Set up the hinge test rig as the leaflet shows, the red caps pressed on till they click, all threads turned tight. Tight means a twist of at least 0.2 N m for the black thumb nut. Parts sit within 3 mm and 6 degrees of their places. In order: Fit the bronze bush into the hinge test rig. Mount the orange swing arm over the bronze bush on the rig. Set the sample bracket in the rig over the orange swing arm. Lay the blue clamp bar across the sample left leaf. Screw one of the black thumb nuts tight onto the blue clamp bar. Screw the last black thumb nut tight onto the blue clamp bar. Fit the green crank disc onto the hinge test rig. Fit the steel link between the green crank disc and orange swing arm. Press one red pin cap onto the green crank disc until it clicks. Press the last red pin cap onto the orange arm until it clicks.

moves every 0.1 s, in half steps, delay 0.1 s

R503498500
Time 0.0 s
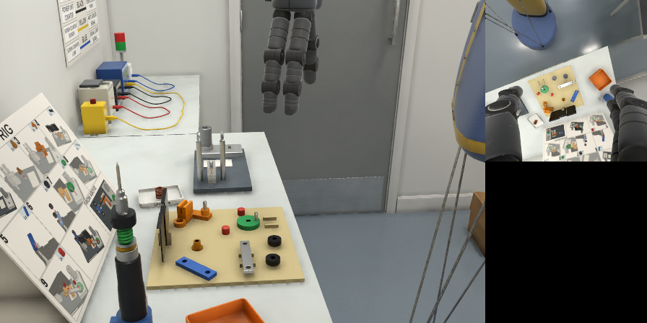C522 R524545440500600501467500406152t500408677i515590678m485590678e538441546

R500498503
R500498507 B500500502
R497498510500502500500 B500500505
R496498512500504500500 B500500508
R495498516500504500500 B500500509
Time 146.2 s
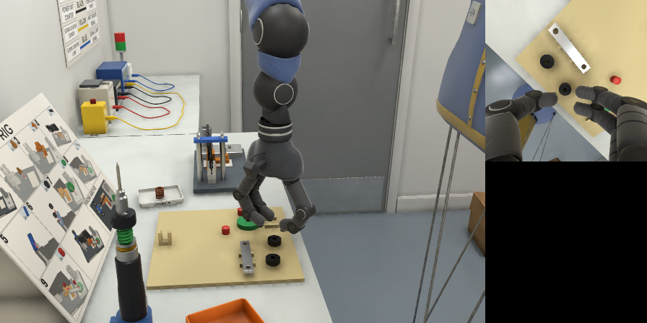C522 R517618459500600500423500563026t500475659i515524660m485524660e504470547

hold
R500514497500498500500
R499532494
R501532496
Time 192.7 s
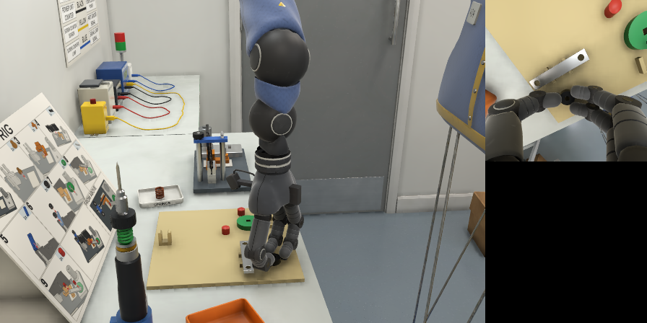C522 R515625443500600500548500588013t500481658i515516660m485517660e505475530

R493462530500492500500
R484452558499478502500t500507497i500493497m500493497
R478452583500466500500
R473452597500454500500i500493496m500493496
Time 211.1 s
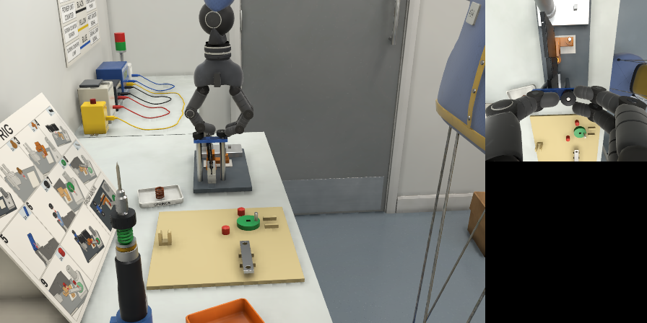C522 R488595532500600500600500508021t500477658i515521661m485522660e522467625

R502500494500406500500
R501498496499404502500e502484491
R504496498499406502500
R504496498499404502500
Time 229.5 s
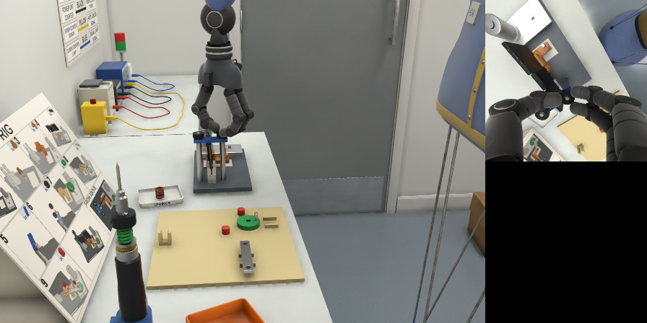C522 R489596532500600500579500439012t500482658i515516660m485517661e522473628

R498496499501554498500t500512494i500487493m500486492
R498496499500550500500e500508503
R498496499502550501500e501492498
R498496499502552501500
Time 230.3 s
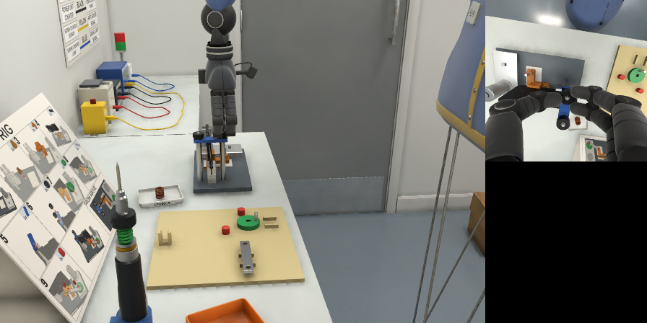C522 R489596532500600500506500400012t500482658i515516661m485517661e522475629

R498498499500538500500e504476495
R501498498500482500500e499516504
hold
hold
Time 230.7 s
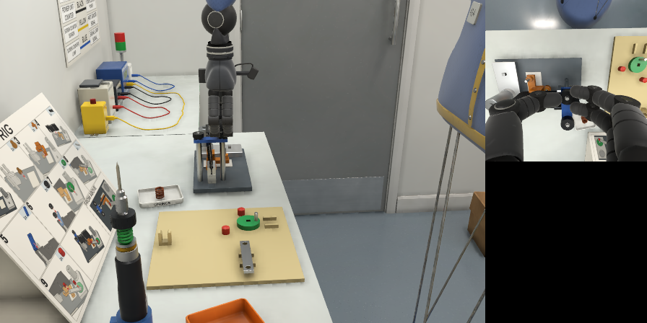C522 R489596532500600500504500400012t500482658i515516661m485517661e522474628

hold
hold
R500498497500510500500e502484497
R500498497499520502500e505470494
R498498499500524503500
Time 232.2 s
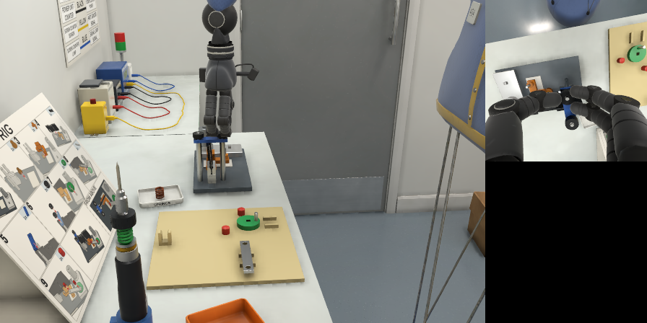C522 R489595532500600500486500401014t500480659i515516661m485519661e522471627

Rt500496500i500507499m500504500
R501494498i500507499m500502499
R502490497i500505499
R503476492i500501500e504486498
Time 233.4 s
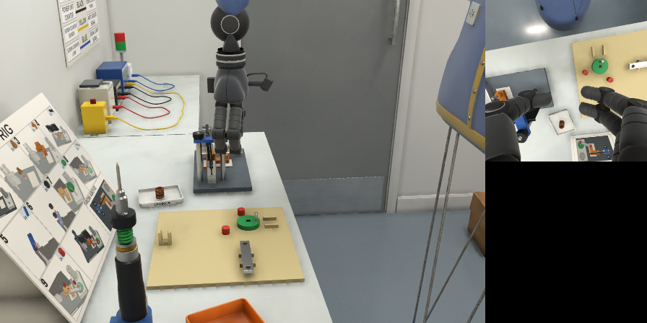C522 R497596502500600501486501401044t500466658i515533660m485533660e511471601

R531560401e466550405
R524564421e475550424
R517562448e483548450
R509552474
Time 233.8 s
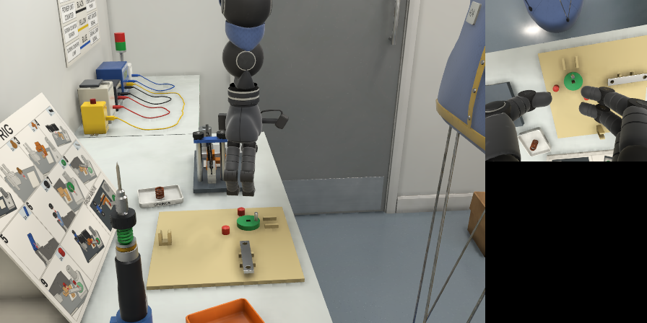C522 R503612480500600501487501401045t500465658i515533660m485533660e502483577

R503536492
R503520500
hold
hold
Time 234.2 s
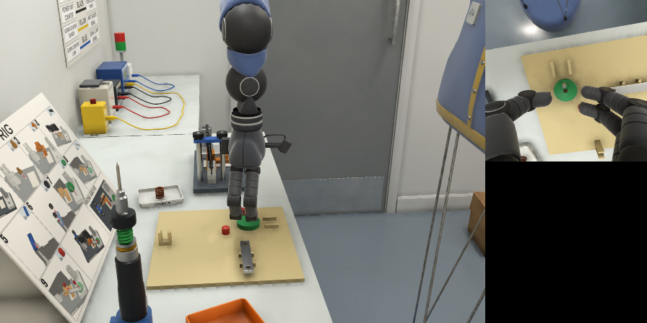C522 R504619478500600500487500401045t500465658i515533660m485533660e501487575

hold
R501516498500502500500
R503534500
R503534500498502499500
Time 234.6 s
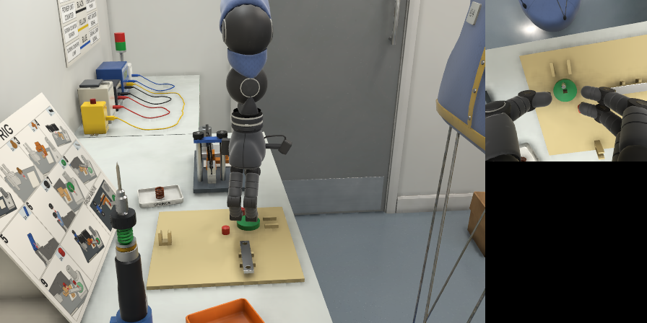C522 R504620478500600500486500401045t500465658i515533660m485533660e501488575

R501522498
hold
R504502498
Rt500498501i500496500m500495500
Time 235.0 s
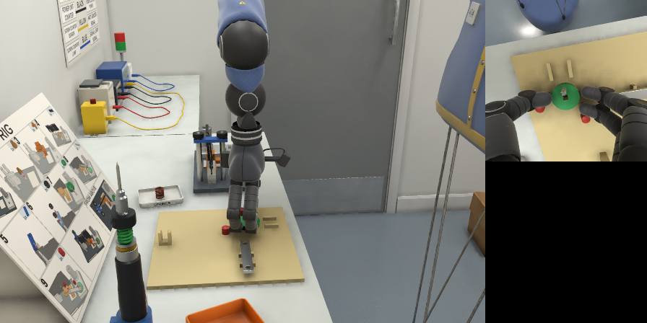C522 R504626478500600499485500401045t500465658i515533660m485533660e501493576

R501498498i500495500
Ri500495500m500495500
Ri500495500m500495500
Ri500495500m500495500
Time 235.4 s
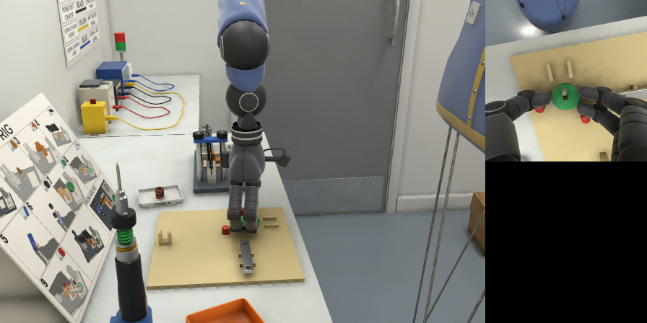C522 R504626478500600499485499401042t500464659i515529660m485528660e501493576

Ri500495500m500495500
Ri500499500m500499500
Rt500504499i500499499m500498499
Rm500499499
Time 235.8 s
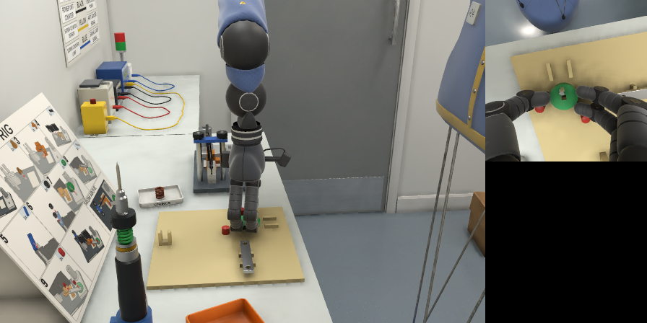C522 R504626478500600499485499401038t500464659i515525660m485525660e501493576

Rt500505498i500498499m500498499
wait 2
R503476500
R503448500t500503499e505464506
R501418498e510440507
R501398498t500503499i500496499m500496498
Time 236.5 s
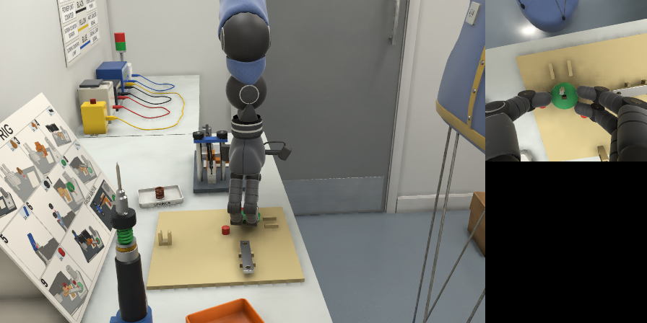C522 R504619479500600499485499401037t500465659i515525660m485525660e502485577

R502384501
R498382513t500505498i500496498e522424531
R494406548i500496498m500496498e527436558
R489430584t500506498i500495498m500495498e533454587
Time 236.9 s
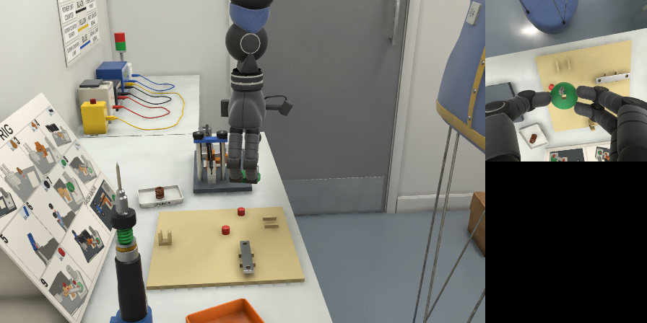C522 R504594481499600499485499401037t500465659i515525660m485525660e507469586

R486460609501498498500
R483480617
R483494617t500508497i500494497m500494497e540500607
R484498618e546500606
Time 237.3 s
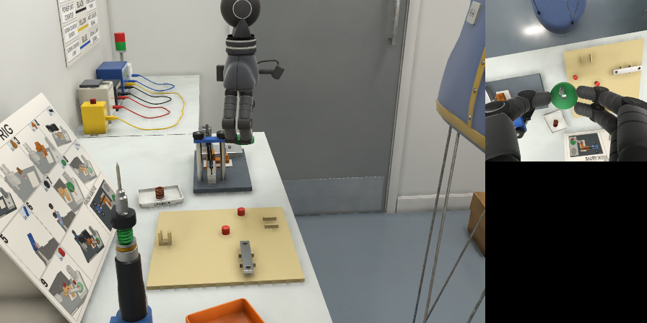C522 R500587506500600499486499401037t500465659i515525660m485524660e515466611

R485500614e548506603
R484500615502498501500e552510601
R484500618t500510496i500493497m500493497e558510600
R483500620e561510595
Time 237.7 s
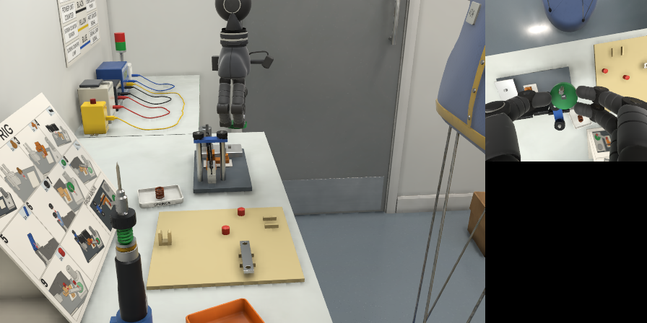C522 R496588532500600499487499401037t500465659i515525660m485524660e527467634

R486504619e562516588
R484508618t500511496i500492497m500492497e562520584
R484518615e560526577
R486530606502498501500t500512495i500491496m500491496e554532568
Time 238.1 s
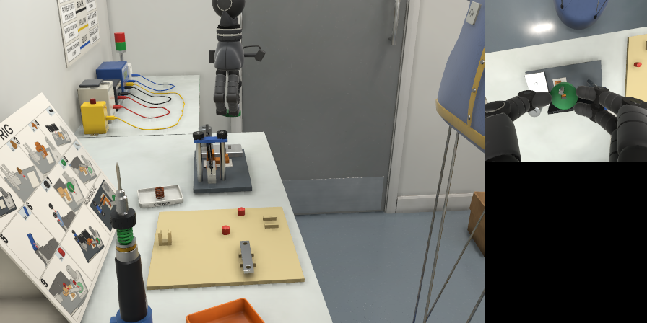C522 R492590559500600499487499401037t500465659i515525660m485524660e542471653

R488558583e534542548
R494580555e512550527
R498584526e496548509
R501578506e485546496
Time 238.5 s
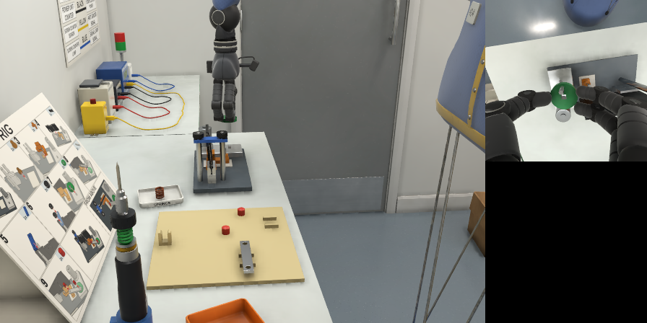C522 R490602575500600499488499401037t500465659i515525660m485524660e546478659

R502558497e486534495
R504538495
R502516497
R502504497
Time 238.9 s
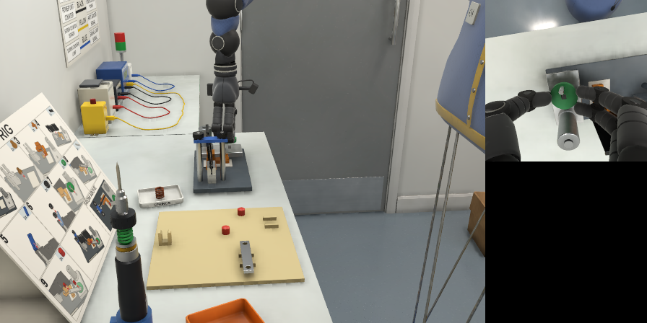C522 R490616576500600500488500401037t500465659i515525660m485524660e543485659

hold
hold
hold
R507498498507500498500
R510500497514500495500
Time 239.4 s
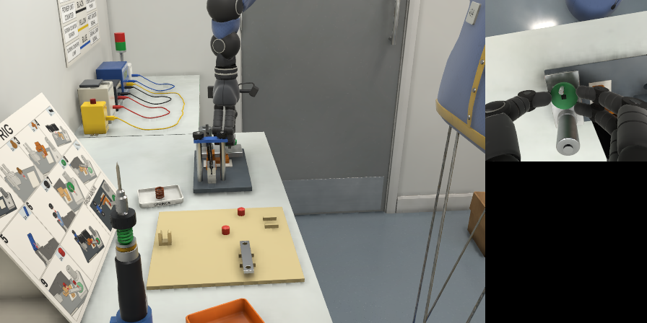C522 R490617576500600500488500401037t500465659i515525660m485524660e543485659

R505500496
R502500497504498501500
R503500500
R501500498500500500500
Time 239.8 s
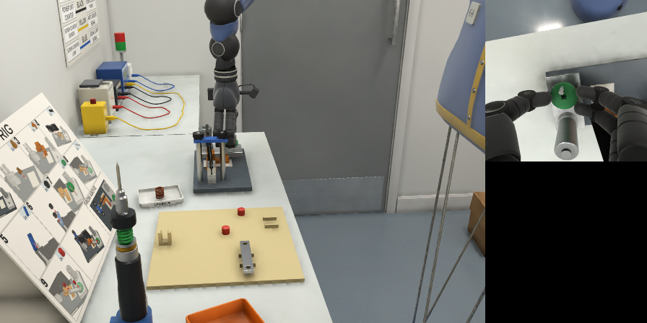C522 R491617576502600506489506401037t500465659i515525660m485524660e539484654

hold
R501498496
R504498495
R507498498
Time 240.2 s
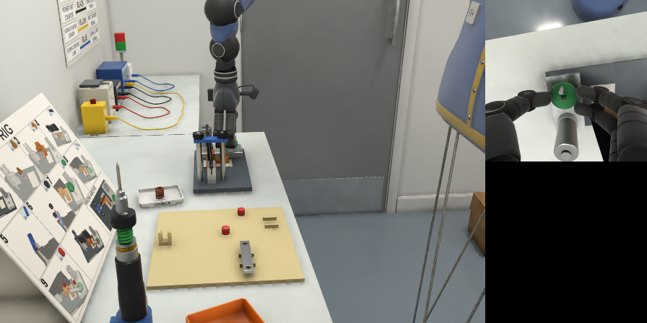C522 R491618576502600506489506401037t500465659i515525660m485524660e539485654

R506498499
R502498501
hold
R500498500
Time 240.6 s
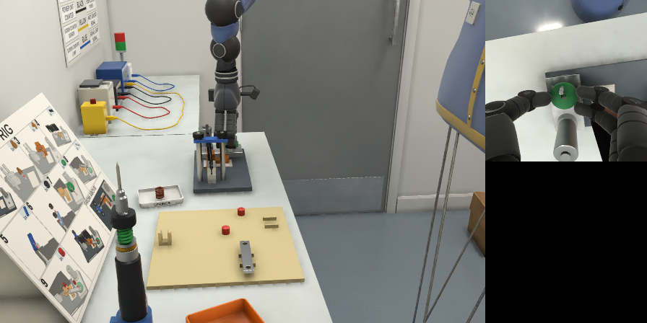C522 R491618576502600506489506401037t500465659i515525660m485524660e539485654

R501500498
R502504497
R502508497
R502506497
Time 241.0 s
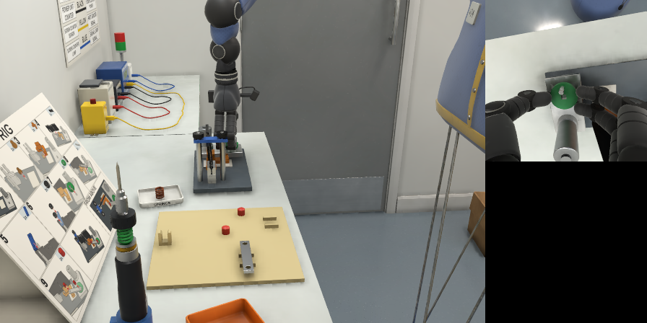C522 R491619576502600506489506401037t500465659i515525660m485524660e539486654

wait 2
R501498498t500510497i500493497m500493497
Rt500503499i500497499m500498499
Rt500499501i500501500m500501500
Rt500498503i500502500m500502500
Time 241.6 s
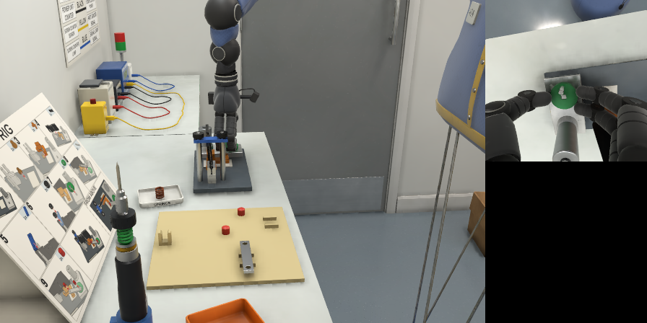C522 R491620576502600506489506401037t500465659i515525660m485524660e538486654

Rt500497504i500503500m500503500
hold
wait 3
R503496500
hold
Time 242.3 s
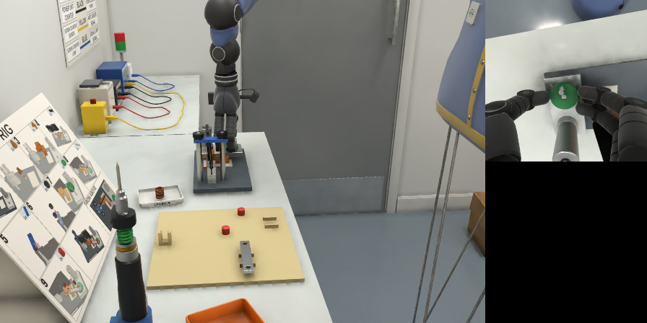C522 R491620576502600506489506401043t500462663i515528660m485527660e539486654

R502496501t500501499i500503500m500503500
R502490501t500502496i500505500m500506500
R502470501t500504495
R503444500t500505497i500495500m500495500e510472503
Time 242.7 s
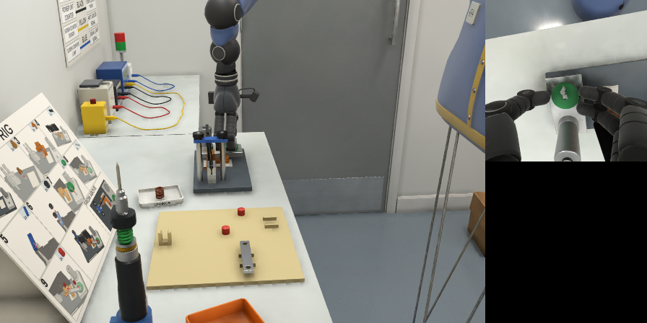C522 R491619577502600506489506401044t500463662i515530660m485530660e539486655

R503412500t500512499i500495500m500495500e518454506
R502388497i500495500m500495500e524448508
R504378488501500498500t500505500i500495500m500495500e520442500
R503382470501498498500t500502500i500495500m500495500e508434483
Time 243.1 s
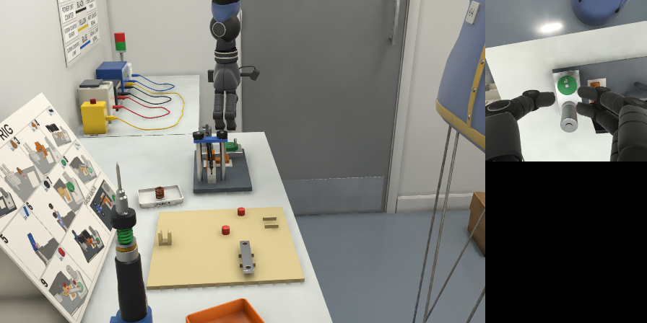C522 R491599576501600505489506401030t500474659i515527660m485527660e545473656

R506418432501488498500e479422447
R510458396501474498500t500502500e455436424
R512488380501466498500t500501498i500498499m500498499e439468415
R514504378498460499500t500502499i500499500m500499500e440490420
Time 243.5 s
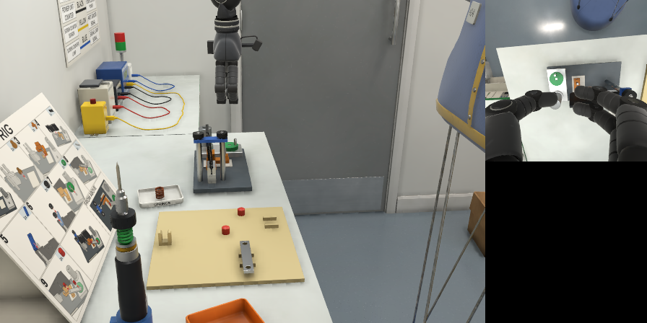C522 R492584563501600506499506400025t500475659i515522660m485522660e540461646

R514514384496456499500i500498499m500498499e443500420
R516518388496454499500i500501501m500500501e445506419
R515518386497450500500i500501500e447508418
R513518385497448500500e448508412
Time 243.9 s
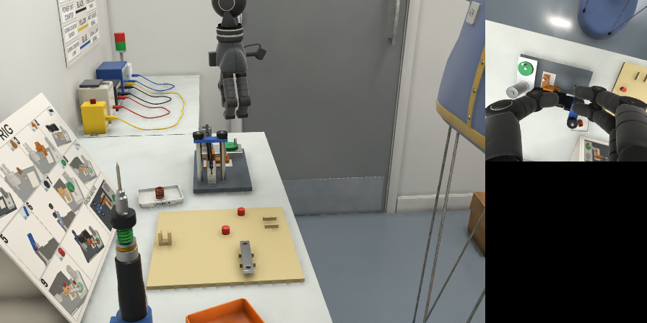C522 R495587538500600505530505405022t500477658i515521660m485521660e527458627

R514518388496448499500e456506412
R514518388496448499500
R512520390497448500500
R511518391497448500500e461532419
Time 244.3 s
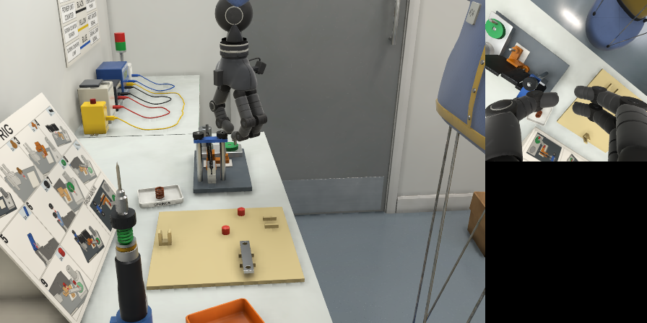C522 R497592513499600504565504424022t500477658i515522660m485522661e516459605

R512518390496448499500e465532417
R514520388496448499500e471522408
R512518390497450500500e477514400
R514518388498452499500e481516398
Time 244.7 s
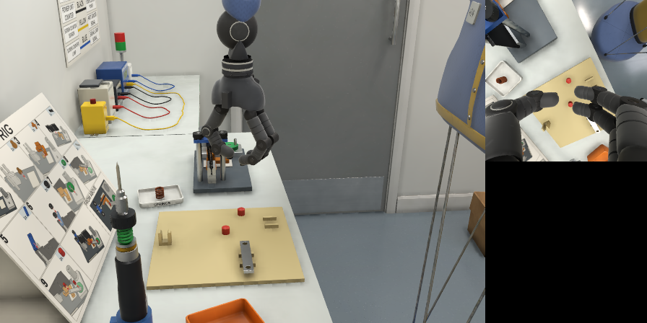C522 R500597485499600502592502461022t500477658i515522660m485522661e507464578

R513520385498454499500e484516394
R513524382497456500500e488518392
R513530385497460500500e493522392
R513538392498466499500
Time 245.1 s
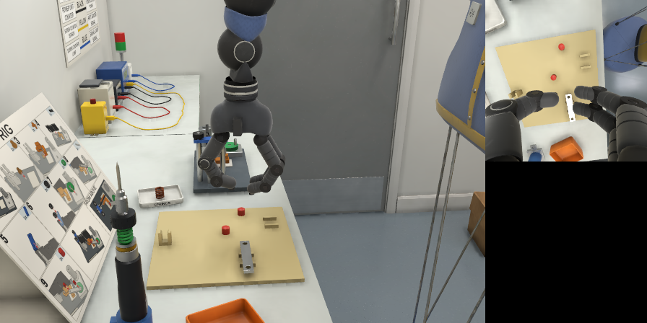C522 R502602463500600501600500490022t500477658i515522660m485522661e505466559

R510546413497478500500
R508552436499490502500
R505550466
R503540490499500502500
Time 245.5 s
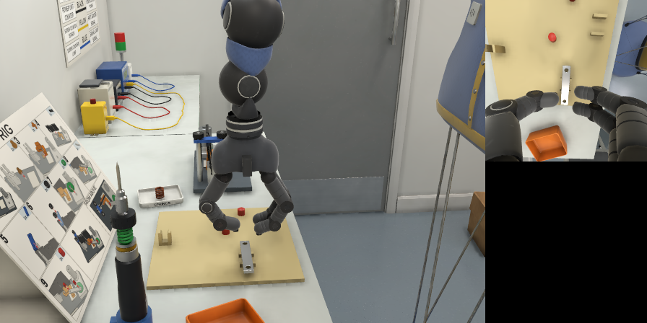C522 R504614442501600501600499509022t500477658i515522660m485522661e504476537

R503520500
hold
hold
R500498500
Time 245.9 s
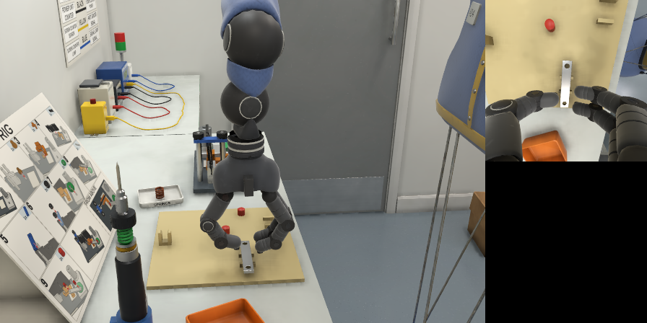C522 R504618442500600501600500509022t500477658i515522660m485522661e503478536

hold
hold
hold
R502498501
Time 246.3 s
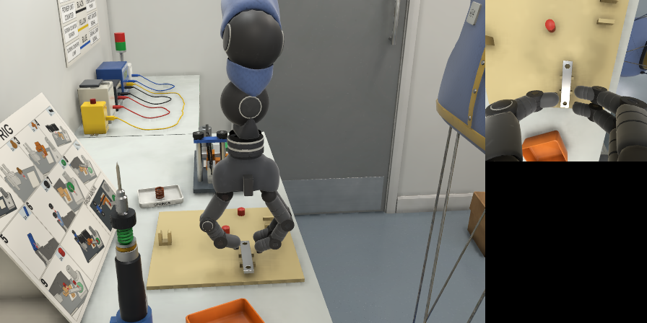C522 R504618442500600500600500509022t500477658i515522660m485522661e503479537

hold
hold
hold
R502516497
R502532497e496524492
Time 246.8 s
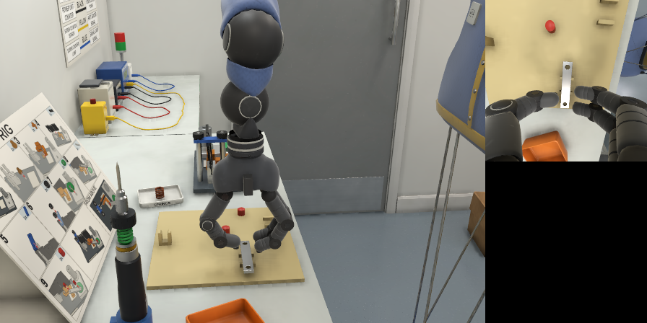C522 R504618442500600500600500509022t500477658i515522660m485522661e503479537

R502534497e497522490
R501524498
R502510497
hold
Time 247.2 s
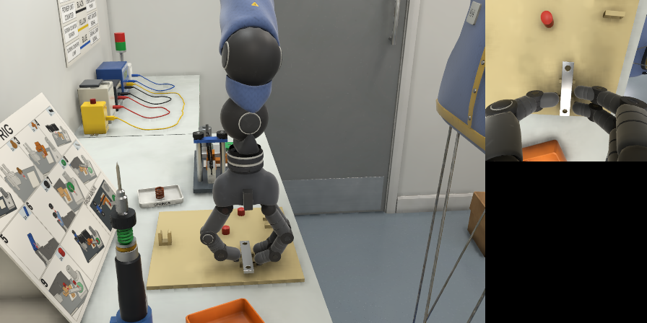C522 R504625442500600501600500509022t500477658i515522660m485522661e503483535

hold
Rt500505500i500495500m500494499
hold
hold
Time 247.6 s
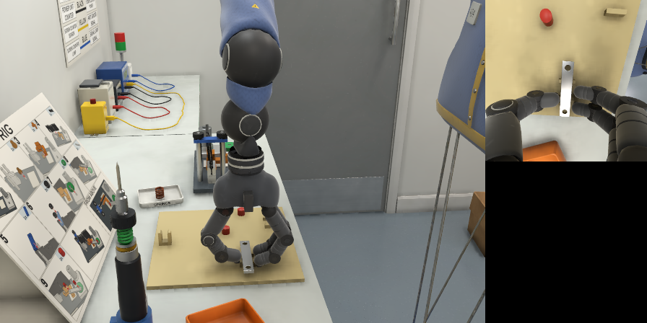C522 R504625442500600500600500509015t500480658i515519660m485518660e503483535

Rt500503500i500495500m500495500
Rt500498500i500495500m500500501
Ri500499500m500501500
Rt500501499m500499499
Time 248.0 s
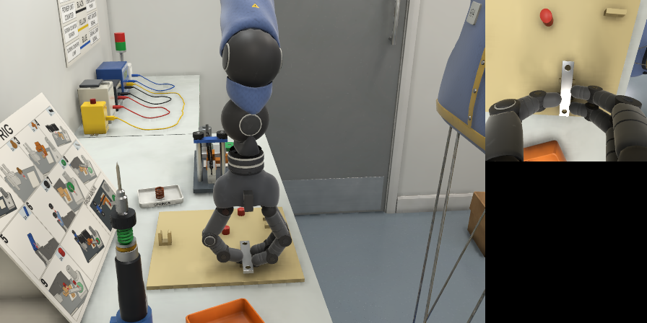C522 R504625442500600500600500509013t500480658i515515660m485516660e503483535

Rt500503499i500500499m500498499
Rt500504499i500499499m500497499
Ri500498499
Rm500497499
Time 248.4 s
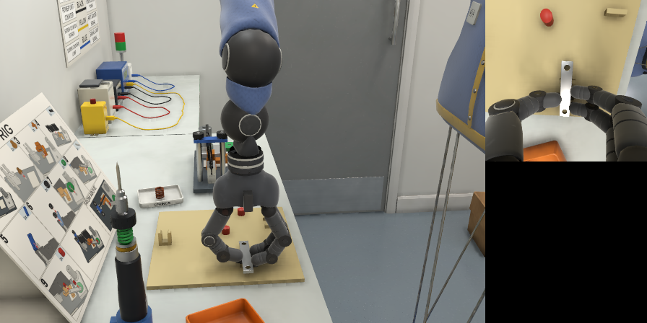C522 R504625442500600500600500509011t500481658i515516659m485516660e503483535

hold
hold
R502474501
R501446506
R498422533t500504498i500497499m500497499
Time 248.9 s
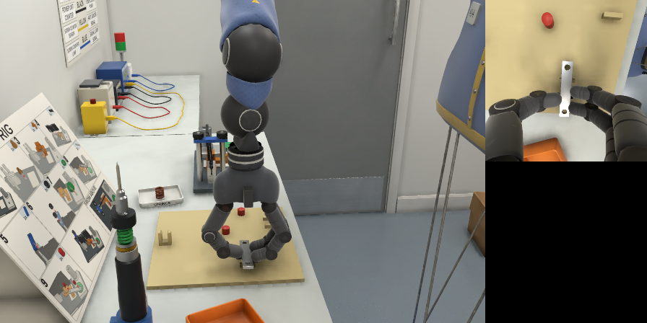C522 R504621442500600500600500509011t500482658i515515659m485515660e503482535

R495416566500502500500t500504498m500496498
R492424594500506500500t500503499i500497499m500497499e506440602
R492442608500508500500t500501502i500499502m500498502e508452613
R495470571501506498500t500503502i500497502m500497502e505478574
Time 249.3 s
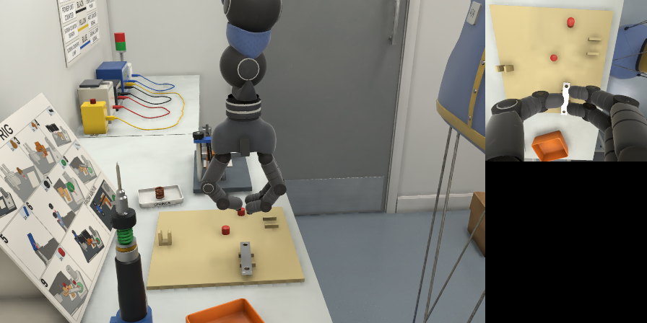C522 R502605458499600500600501506003t500486657i515512658m485511658e504469551

R498492523i500497501m500497501
Rt500504500i500495500m500496500
Rt500504500
R503498500t500501499i500499499m500499499
